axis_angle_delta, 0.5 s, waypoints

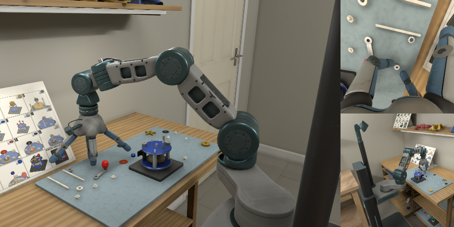R 629 55 33, 0 0 -100, 85 -53 0, 27, tips 0 -23 157, 124 0 138, 0 23 157, -124 0 138. Base. Camera -105 641 507, 55 -77 -32, -81 -58 2

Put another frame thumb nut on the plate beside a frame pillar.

position: 0.0 0.0 0.0; gripper: 1.5; thumb: 0.0 0.7 0.0; index: -0.1 0.0 0.0; middle: 0.0 -0.7 0.0; ring: 0.0 0.0 0.0
base: 0.0 0.0 0.0
